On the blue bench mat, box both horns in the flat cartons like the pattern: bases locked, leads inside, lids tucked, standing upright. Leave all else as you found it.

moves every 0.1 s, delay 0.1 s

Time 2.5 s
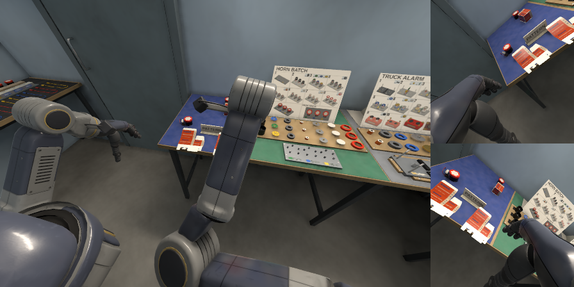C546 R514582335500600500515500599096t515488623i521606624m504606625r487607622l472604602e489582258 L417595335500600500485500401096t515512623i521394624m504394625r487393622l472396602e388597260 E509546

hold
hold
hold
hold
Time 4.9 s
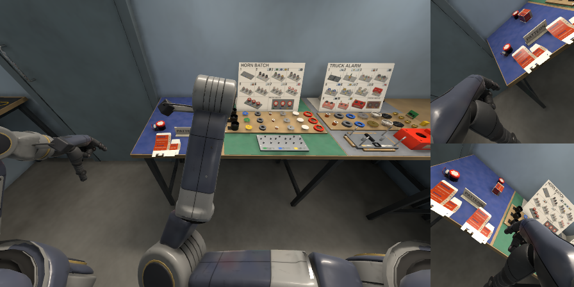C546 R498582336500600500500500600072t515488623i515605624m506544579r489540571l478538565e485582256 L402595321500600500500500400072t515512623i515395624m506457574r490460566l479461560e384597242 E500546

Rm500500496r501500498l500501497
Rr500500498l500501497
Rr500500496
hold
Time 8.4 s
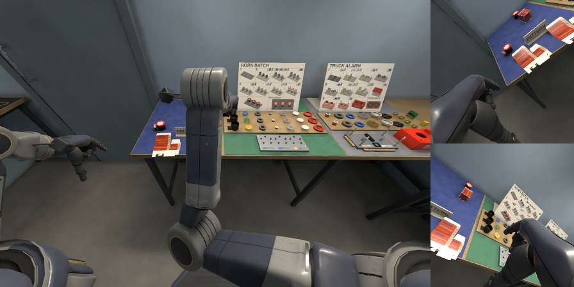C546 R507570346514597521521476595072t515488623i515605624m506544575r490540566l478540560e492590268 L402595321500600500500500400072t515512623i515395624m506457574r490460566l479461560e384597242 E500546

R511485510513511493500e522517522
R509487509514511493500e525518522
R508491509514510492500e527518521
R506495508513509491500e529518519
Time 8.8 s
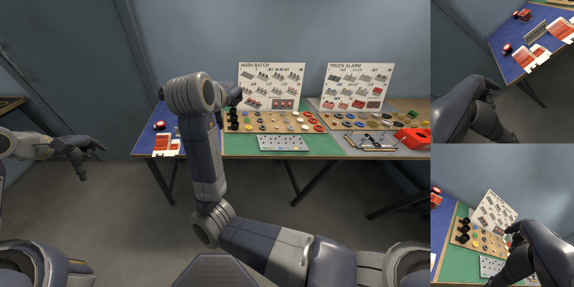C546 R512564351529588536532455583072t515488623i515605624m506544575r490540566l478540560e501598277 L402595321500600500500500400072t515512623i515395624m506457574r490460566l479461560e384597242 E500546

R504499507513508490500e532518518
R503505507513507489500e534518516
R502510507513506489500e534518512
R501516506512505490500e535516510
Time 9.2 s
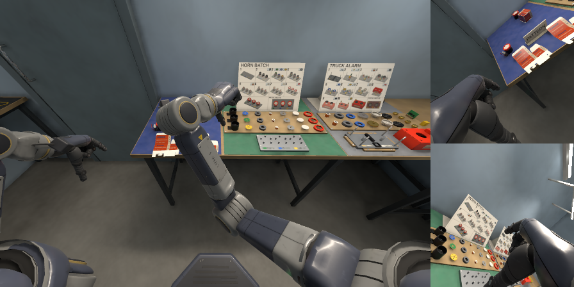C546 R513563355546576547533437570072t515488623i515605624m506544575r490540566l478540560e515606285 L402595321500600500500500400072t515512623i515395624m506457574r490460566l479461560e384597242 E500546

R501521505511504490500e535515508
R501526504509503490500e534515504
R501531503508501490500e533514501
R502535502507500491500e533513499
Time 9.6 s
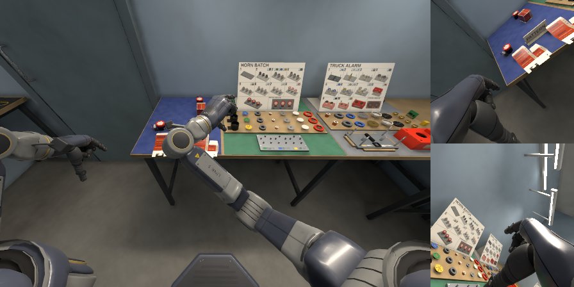C546 R514574358561556556524420555072t515488623i515605624m506544575r490540566l478540560e531613288 L402595321500600500500500400072t515512623i515395624m506457574r490460566l479461560e384597242 E500546

R503538500506499492500e531512497
R503540498505498492500e529511495
R504541496504498493500e526510493
R504540494502497494500e523509492
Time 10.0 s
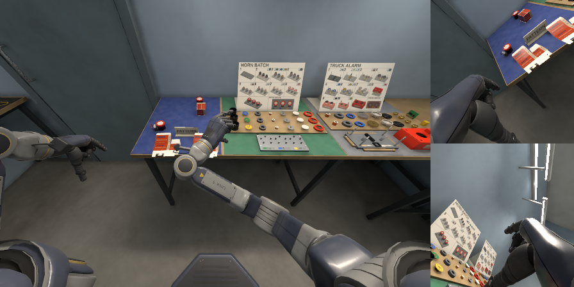C546 R515591358567542561512413548072t515488623i515605624m506544575r490540566l478540560e545619286 L402595321500600500500500400072t515512623i515395624m506457574r490460566l479461560e384597242 E500546

R504539493501496495500e521508491
R505537492501497496500e518507490
R505535490501497497500e515506491
R504532490500497498500e513505491
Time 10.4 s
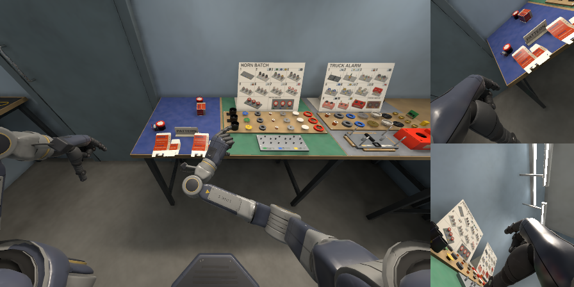C546 R517608356566536566502411546072t515488623i515605624m506544575r490540566l478540560e554623282 L402595321500600500500500400072t515512623i515395624m506457574r490460566l479461560e384597242 E500546

R504528490500497498500e511505492
R503523490500497499500e509504493
R503520491499497499500e507503494
R503515493e505502495
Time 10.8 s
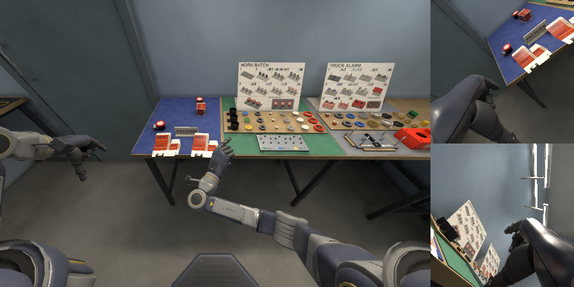C546 R517620352564534569498411545072t515488623i515605624m506544575r490540566l478540560e560625278 L402595321500600500500500400072t515512623i515395624m506457574r490460566l479461560e384597242 E500546

R502511495499499500500e503502496
R501506496e502501498
R501502498
R501500499
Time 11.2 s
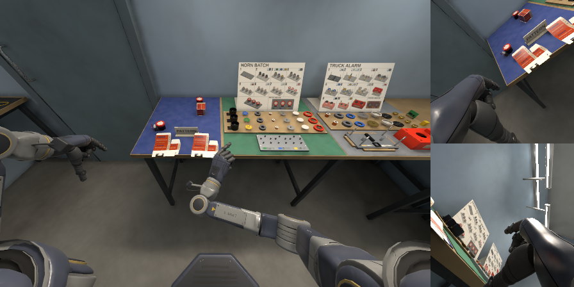C546 R518624350563534570496411546072t515488623i515605624m506544575r490540566l478540560e561626276 L402595321500600500500500400072t515512623i515395624m506457574r490460566l479461560e384597242 E500546

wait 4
R501499499
R502499498
hold
R501499499
hold
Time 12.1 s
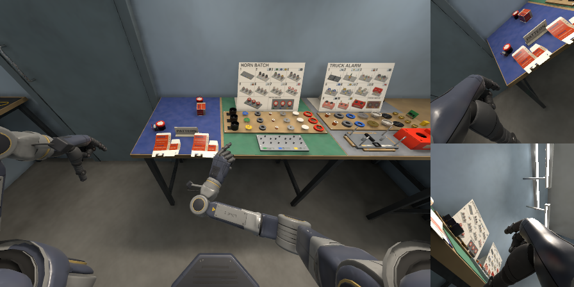C546 R518624350563534570497411546072t515488623i515605624m506544575r490540566l478540560e562626276 L402595321500600500500500400072t515512623i515395624m506457574r490460566l479461560e384597242 E500546

hold
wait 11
R497498497502496499500t500502500i500496501 L505499502502504496500t500498500i500504501
R493497495504493498500t500510502i500484502 L509499506505508492500t500490502i500516502
R489496493506489497500t500513501i500483501 L515500511509512488500t500488501i500517501
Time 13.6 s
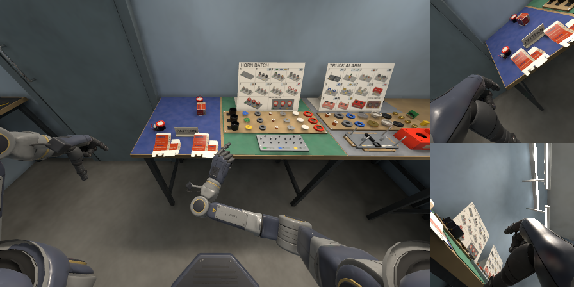C546 R517623349561532573494411545069t515489623i515603624m506544575r490540566l478540560e562626276 L404595322505600502496502400069t515511623i515397624m506457574r490460566l479461560e385598242 E500546

R485495492508485496500t500515501i500487501 L520501515513515485500t500485501i500513501
R485494492508484497500t500511500i500489500 L522502516515516484500t500489500i500511500
R487494493508483497500t500511500i500488500 L522503517515516483500t500488500i500512500
R490495494508484498500t500512500i500490500e519494503 L521504517516514484500t500488500i500511500
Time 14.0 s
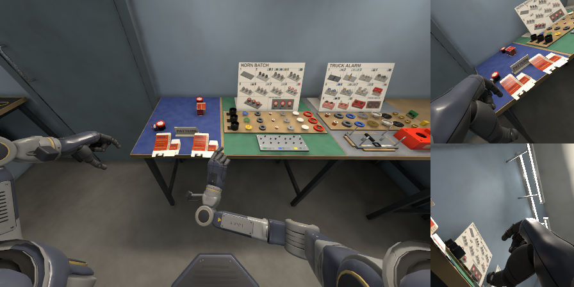C546 R510621347544520587481407531043t515506625i515584626m506544575r490540566l478540560e567627273 L413596330529594517476524406043t515495625i515416626m506457574r490460566l479461560e392608244 E500546

R493497496507485499500t500511500i500488500 L522505517517512485500t500489500i500512500
R496497497506486500500t500510500i500488500 L522506517517511486500t500490500i500512500
R498498497506487500500t500509500i500487500 L523507516517511487500t500491500i500513500
R499499498505488501500t500509500i500494500 L523508516518510487500t500491500i500506500
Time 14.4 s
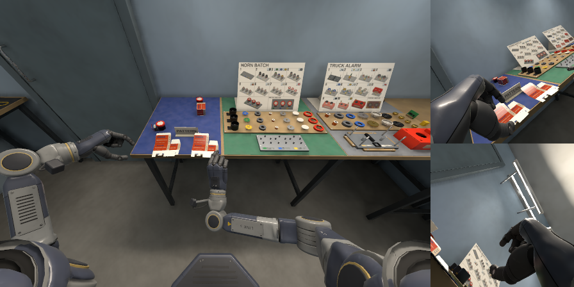C546 R506619346526511596474405518025t515517625i515571626m506544575r490540566l478540560e576624275 L422597337551581530468549419025t515483625i515429626m506457574r490460566l479461560e403619246 E500546

R500499499505489502500t500510500i500495500 L523509516519508488500t500490500i500505500
R500499500504489502500t500504499i501493498 L524510515518507489500t500496499i501507498
R501499501503489502500t501517495i503480493m500500497r500501498l500500498 L526511514518507489500t501483495i503520493m500500498r500499498l500500498
R501498502503489503500t500503500i500499500m500500499r500501500l500499500 L528512513518505490500t500497500i500501500m500499500r500499500l501500500e521509504
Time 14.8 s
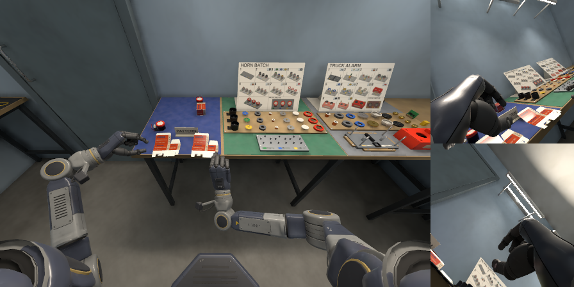C546 R504619346508504600474404506010t515528625i516562626m506544575r490540566l478540560e582620278 L433601345569560541470575441010t515473625i516438626m506457574r490460566l479461560e415626249 E500546

R499498503502488504500t501513497i501491497m500500498r500500499l501500499 L529512511518504490500t501487497i501508497m500500498r500499498l500500499
R497497504501487505500t499495502i498511503m500500502r500500501l501500501 L531512510517502491500t499505502i498489503m500500501r500500501l500500501
R496497505501487506500t500496501 L533513508517501491500t500503501i499492502
R493495506500486507500t499494502l500500501 L536514505516499491500t499506502
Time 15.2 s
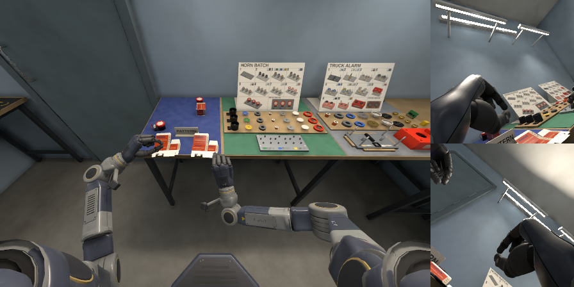C546 R503618348486501599480402498000t516536623i516556623m506544574r490540565l479539559e586615282 L448606352580533550482593468000t516464623i516444623m506457574r490460566l479461559e425630251 E500546

R490494507498485508500 L538515503516496492500
R489493508498485509500 L540515501516494492500
R489493508498485509500 L539514500514494493500
R491495506497489507500 L532512499511494495500
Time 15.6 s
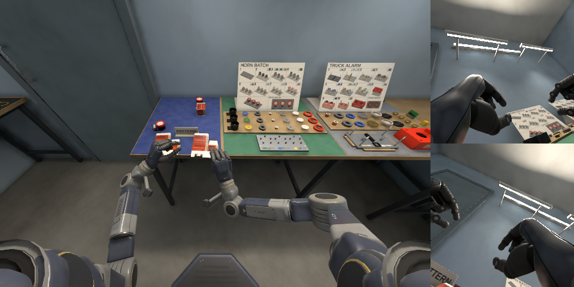C546 R497616351464500593494400497006t515531624i515562625m506544575r490541566l479539560e586610287 L465612354580509560496599490006t515469624i516438625m506457574r490460566l479461559e435633250 E500546

R493496504497493505500 L522508498508495497500
R496497502499496503500 L512504498
L504501498501499500500
hold
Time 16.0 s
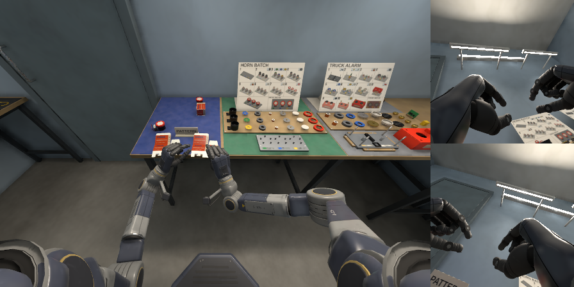C546 R494614353455500589500400500006t515531624i515562625m506544575r490541566l479539560e585608290 L473615354576500565500600500006t515469624i516438625m506457574r490460566l479461559e440634248 E500546

hold
R500500499
hold
L500498499
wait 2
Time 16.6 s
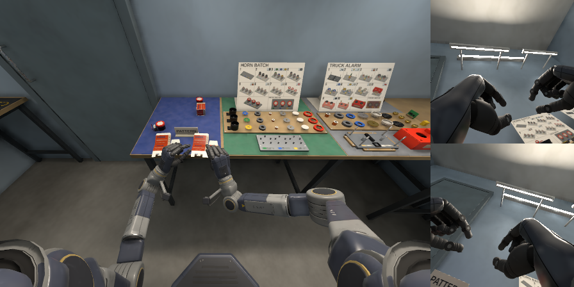C546 R494614353455500589500400500006t515531624i515562625m506544575r490541566l479539560e585608290 L473615353576500565500600500006t515469624i516438625m506457574r490460566l479461559e440634248 E500546

hold
R500501499 L500501498
R500507499e501507500 L500507498e497508501
R500515499e501516500 L500515499e496516501
R500521499e500521500 L500521500e498520502
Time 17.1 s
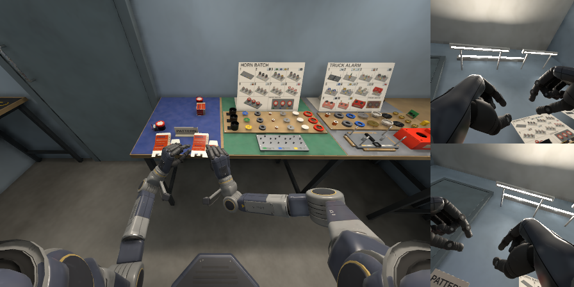C546 R494615353455500589500400500006t515531624i515562625m506544575r490541566l479539560e584609290 L473615353576500565500600500006t515469624i516438625m506457574r490460566l479461559e440634248 E500546

R501525500e498522500 L500525500e499520502
R500523499e499521500 L500522499e499520502
R500520499e500520500 L500519499e500520501
R500519499e500520500 L501519499e500520501
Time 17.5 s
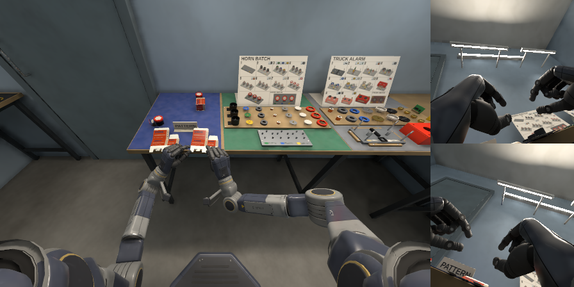C546 R494616353455500589500400500006t515531624i515562625m506544575r490541566l479539560e584610289 L472616353576500565500600500006t515469624i516438625m506457574r490460566l479461559e439635248 E500546

R501519499e501520500 L501519499e499520501
R500518499e501519500 L500519499e499520501
R500517500e501519501 L500517499e500520501
R500512500e503517501 L500512499e500520500
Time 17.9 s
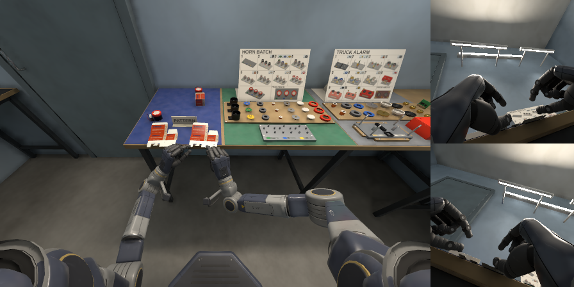C546 R494616353455500589500400500006t515531624i515562625m506544575r490541566l479539560e584609289 L473616353576500565500600500006t515469624i516438625m506457574r490460566l479461559e439634248 E500546

R500505499 L500505499
hold
hold
hold
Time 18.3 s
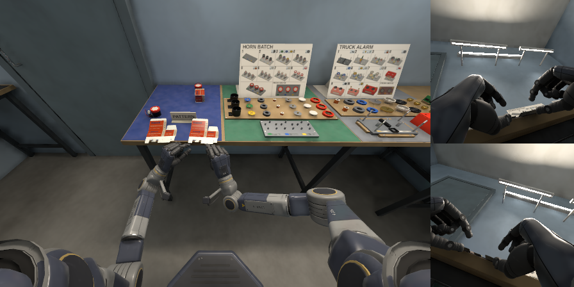C546 R494614353455500590500400500006t515531624i515562625m506544575r490541566l479539560e585608290 L473614353576500565500600500006t515469624i516438625m506457574r490460566l479461559e439634248 E500546

hold
R501500506 L500500506
R501500512 L500501512
R501500514499500499500 L501501515
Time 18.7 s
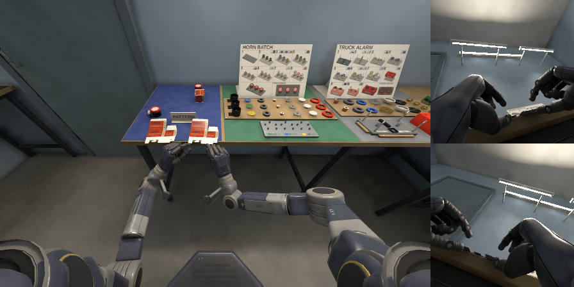C546 R494614355455499589500400500006t515531624i515562625m506544575r490541566l479539560e584608290 L473614355576500565500600500006t515469624i516438625m506457574r490460566l479461559e438634249 E500546

R501500513 L501500514500500499500
R501500510 L500500510
R501499507 L500500507
R501499504 L501499503
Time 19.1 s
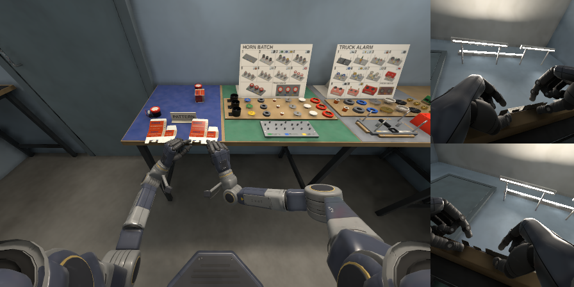C546 R494615360455501589500400501006t515531624i515562625m506544575r490541566l479539560e583607292 L473615361576500565501600500006t515469624i516438625m506457574r490460566l479461559e435632255 E500546

hold
R500499499
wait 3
Rt500506500i500497501 Lt500494500i500505500
hold
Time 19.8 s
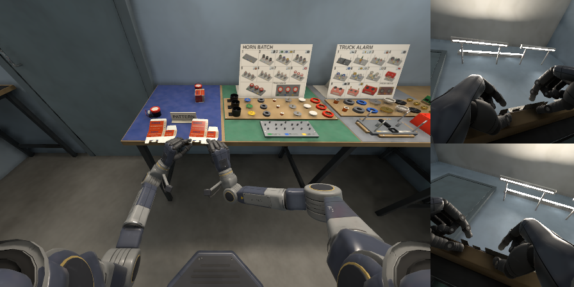C546 R494614361455501589500400501006t515532624i515562625m506544575r490541566l479539560e583607292 L473615362576500565501600500006t515469624i516438625m506457574r490460566l479461559e435632256 E500546

Ri500496500 Li501505500
Rt500505500i501494500 Lt500495500i501506500
Rt500504500i501494500 Lt500496500
Rt500504500i501494500 Lt500496500i501506500
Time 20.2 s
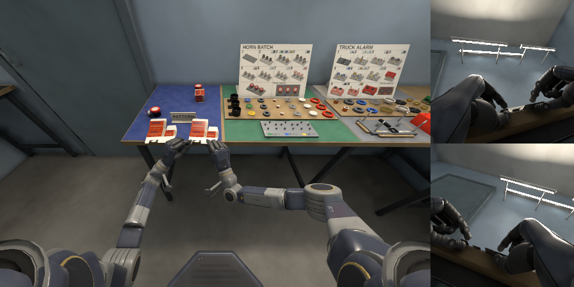C546 R494614361455501589500400501000t515538624i516558626m506544575r490541566l479539560e583607292 L473615362576500565501600500000t515462624i516444626m506457574r490460566l479461559e435632256 E500546

Rt500502499i500497499 Lt500499499i500503499
Rt500507498i501492497m500500498r500500499l500500499 Lt500494498i501507498m500500499r500500499l500500499
Rt501512496i502489496m500500497r500500497l500500497 Lt501488495i502512495m500500497r500500497l501500497
Rt501513495i502488495m500500497l501500497 Lt501485494i502514494
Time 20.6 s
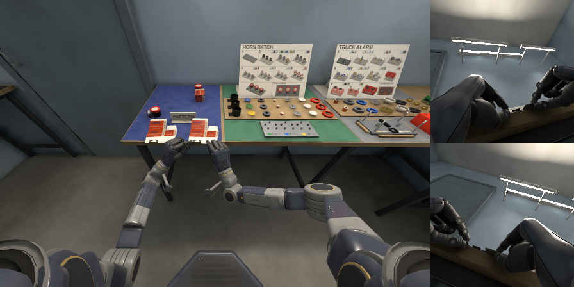C546 R494614361455501589500400501000t515540624i516553626m506544574r490541566l479539559e583607292 L473615362576500565501600500000t515460624i517447626m506457574r490460566l479461559e435632256 E500546

Rm500500497r500500497 L500498500t501486495m500500497r500500497
Ri502488495m500500497r500500497l501501498 L500495500m500500497r500500497l501500498
Rt501512496m500500497l500500498 L501490499m500500497l501500498
Rm500500497r500500497l500500498 L503485499m500500497r500500497l500500498
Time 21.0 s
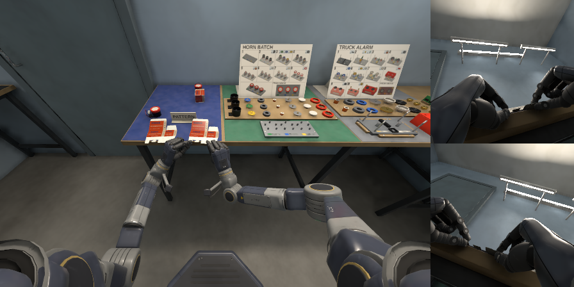C546 R494614361455501589500400501000t515541624i517552625m506544571r490540563l479539557e583607292 L473614362576500565501600500000t515459624i517448625m506457571r490460563l479461557e435632256 E500546

Rm500500497r500500497l500500498 L507481499m500500497r500500497l500500498
L511481498
Rm500500497r500501497l500501498 L514483497m500500497r500499497l500499498
L517485497
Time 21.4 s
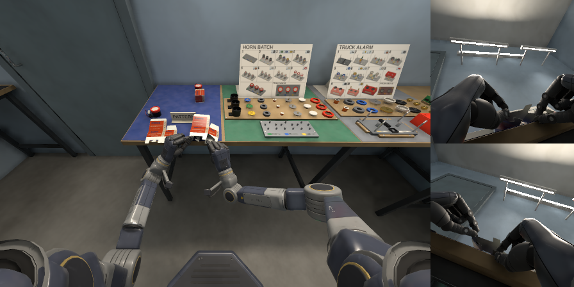C546 R495614361455501590500400501000t515541624i517552625m506544567r491540559l479540554e583607292 L476607362576500565501600500000t515459624i517448625m506456567r490460559l479461554e436632255 E500546

L519488498
Rm500501498r499501499l500501499 L518492498t502487495m500499498r499499499l500499499
L515495498
L511497498
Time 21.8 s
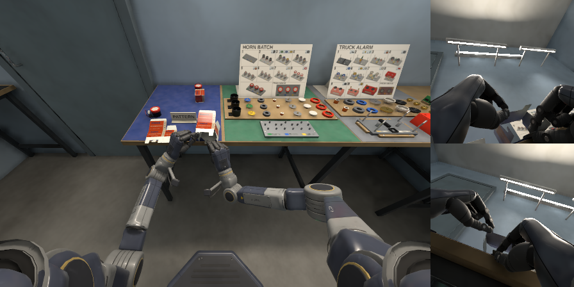C546 R494614361455501589500400501000t515542624i517552625m506544565r491541557l479541552e583607292 L482602361576500565501600500000t515459624i517448625m507456565r490459557l479460552e437633255 E500546

Rm500500499r500501499 L507499499r500499499l500499499
hold
hold
hold
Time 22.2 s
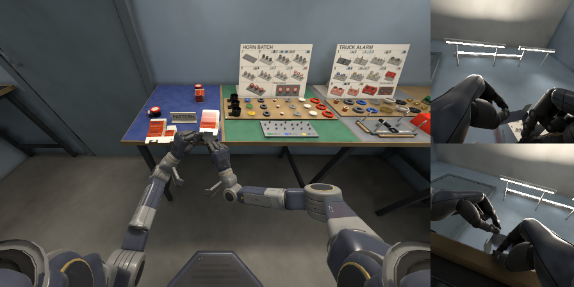C546 R494614361455501589500400501000t515542624i517552625m506545563r490542556l478541551e583607292 L487601361576500565501600500000t515459624i517448625m507455563r490458556l478458551e438633255 E500546

L500499499
Rt501509497i502491497 Lt501490496i502510496r500499500
Rt500503499i500497499 Lt500497499i500503499r500499500
Rt500499500i500501500 Lt500501500i500499500r500501500
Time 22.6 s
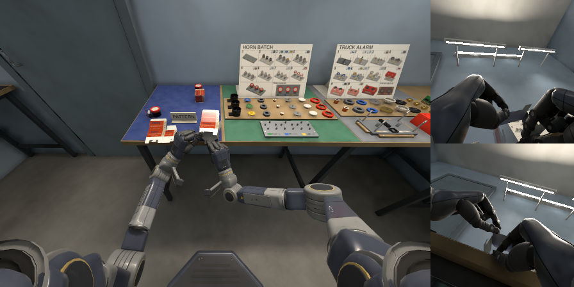C546 R494614361455501589500400501000t515542624i517552625m506545563r490543556l478541551e583607292 L487601361576500565501600500000t515459624i517448625m507455563r490458556l478458551e438633255 E500546

Rt500498500i500502500 Lt500502500i500498500r500501500
Rt500497500i500503500 Lt500503500i499497500
Rt500496500i499504500 Lt500504500i499496500
Rt500493500i499506500m500499505r500500503l500499502 Lt500506500i499493500m500500502r500500503l500502504
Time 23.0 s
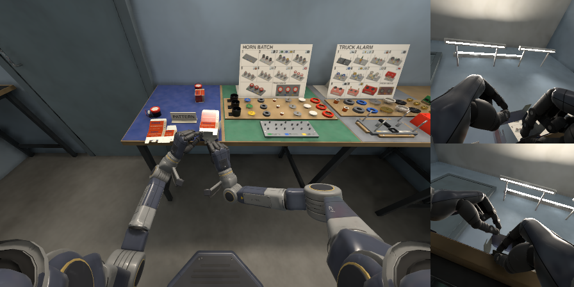C546 R494614361455501589500400501000t515539624i517555625m506545563r490543556l478541551e583607292 L487601361576500565501600500000t515462624i516445625m507455563r490458556l478458551e438633255 E500546

Rm500499504r500499504l501498506 Lm500501507r500501504l500501503
Rm500499508r500498507 Lm500501505r500501507l501502506
Ri500502500m500500504r500499504l500499502 Ll501500503
R500500498m500501504r500501503l500500502 L500499498m500501504r500501504l500500503
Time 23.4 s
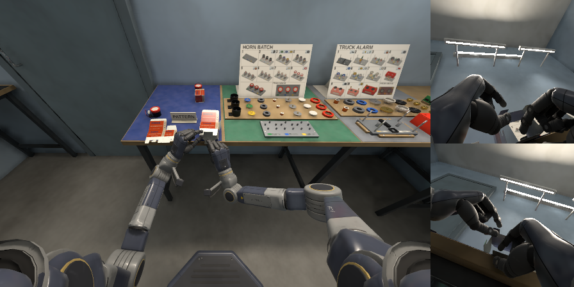C546 R494614361455501589500400501004t515533624i516560626m506543569r490541562l479539557e583607292 L487601361576500565501600500004t515467624i515439625m507456569r490459562l478460556e438633255 E500546

R500500495m500500502r500500502l500500502 L500499491r500500502l500500502e498501494
R500499491m500500502l501499502 L499499485500502501500r500500502e500502489
R501497486499501501500m500500502r500500502l500500502 L498493486500507506500m500500502r500500502e494499499
R505495481497501502500m500500502r500500502 L498486491499513511500l500500501
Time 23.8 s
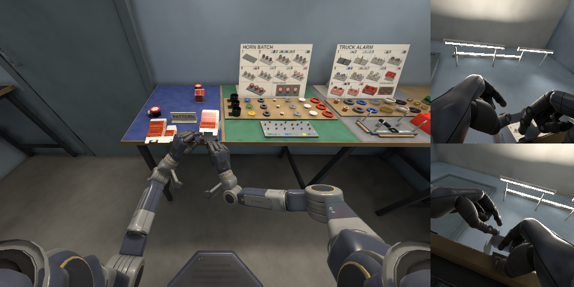C546 R494615359455501589500400501005t515532624i516561625m507544572r490541564l479539558e583607292 L486601358577500564500600500004t515467624i515439625m507457572r490460565l478460558e438633252 E500546

R513490478491503505500r500499501l500500501 L498483493498517516500m500499502
R522484476486505508500r500499501 L499481493498517520500
R527479474483506510500 L501482499498516522500
R529478474482507511500 L503484507499515522500l501501501
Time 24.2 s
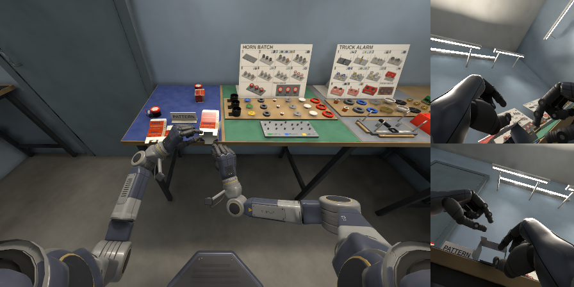C546 R502610349460512591509402517005t515532624i516561625m507544574r490540566l479539560e592609284 L486594354587524543473596501004t515467624i515439625m507457574r490460566l478460559e428629260 E500546

R523483480485505509500 L505486513499513522500
R515488487490503506500 L506486516499511523500e472453549
R508493493495502503500 L507486517499510524500
L507486517498508525500
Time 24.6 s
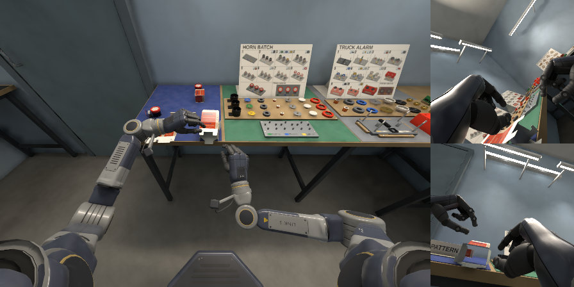C546 R511603341464526590523409535005t515532624i516561625m507544574r490540566l479539560e600610274 L488590359580555525442581507004t515467624i515439625m507457574r490460566l479461560e413612281 E500546

L508488517497506526500
L509491516497505526500
L510496516496504526500e511445533
L512501517495502527500e520445531
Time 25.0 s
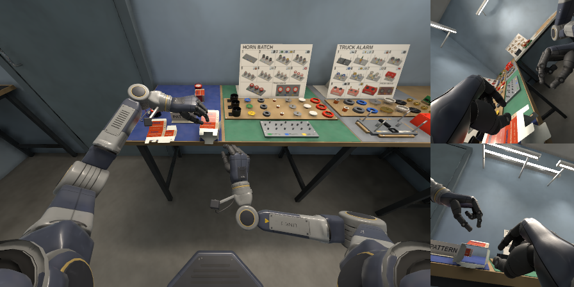C546 R511603341465526590523409535005t515532624i516561625m507544574r490540566l479539560e600610273 L490587366558580516418557511004t515467624i515439625m507457574r490460566l479461560e411588299 E500546

L513504517495501527500e530448528
L513504516494500527500e541452525
L511504515493499525500
L510503512493498521500
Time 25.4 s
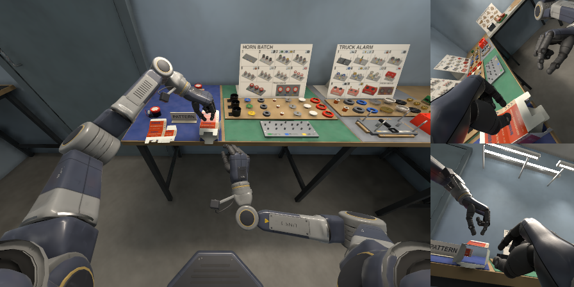C546 R511603341465526590523409535005t515532624i516561625m507544574r490540566l479539560e600610273 L495589374516599505402515509004t515467624i515439625m507457574r490460566l479461560e424565311 E500546

L506501506496498513500
L501499501
hold
hold
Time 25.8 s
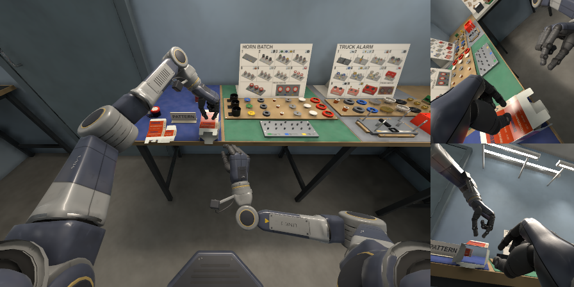C546 R511603341465526590523409535005t515532624i516561625m507544574r490540566l479539560e600610273 L496590377500600499400500507004t515467624i515439625m507457574r490460566l479461560e438556315 E500546

hold
hold
L500500498
hold
hold
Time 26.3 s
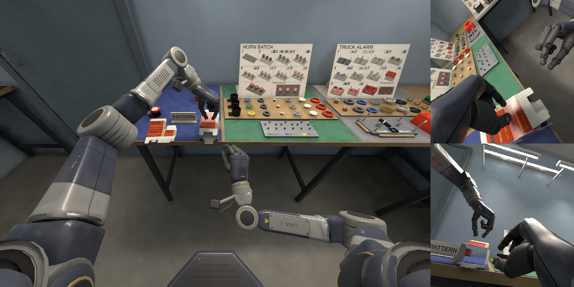C546 R511603341465526590523409535005t515532624i516561625m507544574r490540566l479539560e600610273 L496590376500600500400500507004t515467624i515439625m507457574r490460566l479461560e438556315 E500546

Lt500501500
Lt500505502i500493502m499500504
Lt500519503i499479503m498496522
Lt500533501i505466501m498473543
Lt500538498i505467498m499451544
